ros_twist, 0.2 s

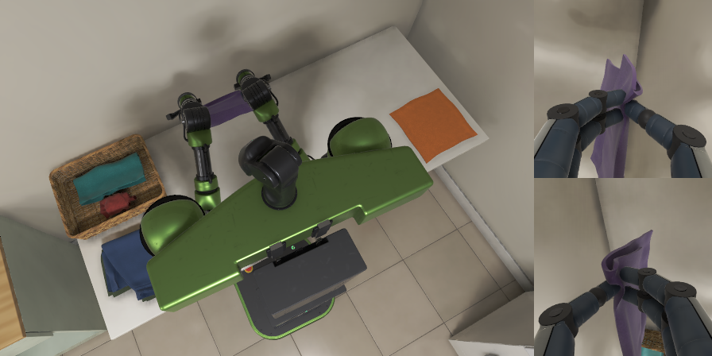R 612 -129 352, 37 -1 -93, -93 3 -37, 0, tips 0 -11 145, 12 5 146, -12 4 146. L 611 85 351, 37 1 -93, 93 3 37, 0, tips 0 9 144, 12 -5 144, -12 -6 145. Base. Camera -182 99 1560, 34 -12 -93, -42 -91 -3

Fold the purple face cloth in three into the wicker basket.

right_twist: {linear: {x: 0.000, y: -0.002, z: 0.000}, angular: {x: 0.00, y: 0.00, z: 0.00}}
right_gripper: {position: 0.000}
right_thumb: {thumb_x: 0.000, thumb_y: 0.000, thumb_z: 0.000}
right_index: {index_x: 0.000, index_y: 0.000, index_z: 0.000}
right_middle: {middle_x: 0.000, middle_y: 0.000, middle_z: 0.000}
left_twist: {linear: {x: 0.000, y: -0.002, z: 0.000}, angular: {x: 0.00, y: 0.00, z: 0.00}}
left_gripper: {position: 0.000}
left_thumb: {thumb_x: 0.000, thumb_y: 0.000, thumb_z: 0.000}
left_index: {index_x: 0.000, index_y: 0.000, index_z: 0.000}
left_middle: {middle_x: 0.000, middle_y: 0.000, middle_z: 0.000}
cmd_vel: {linear: {x: 0.012, y: 0.312}, angular: {z: 0.00}}
